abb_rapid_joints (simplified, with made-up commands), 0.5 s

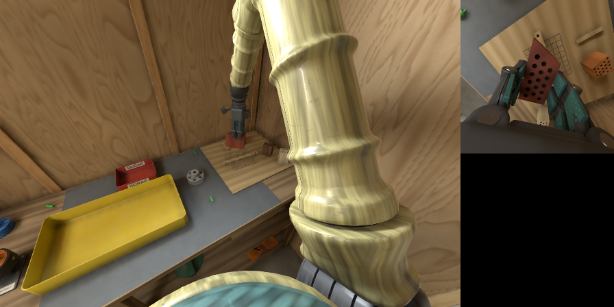R joints 145 6 -21 100 9 -45 110, 721 -460 227, -1 -1 -100, 67 -74 0, 45. Torso joints 683. Base. Head -31 39. Camera 123 -47 682, 66 -40 -63, -52 -85 0
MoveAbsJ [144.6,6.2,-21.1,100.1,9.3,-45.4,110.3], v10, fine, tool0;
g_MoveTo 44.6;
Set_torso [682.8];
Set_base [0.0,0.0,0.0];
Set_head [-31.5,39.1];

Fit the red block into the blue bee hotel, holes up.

MoveAbsJ [144.6,5.9,-21.0,99.9,9.4,-45.6,110.5], v300, fine, tool0;
g_MoveTo 39.5;
Set_base [0.1,0.0,8.2];
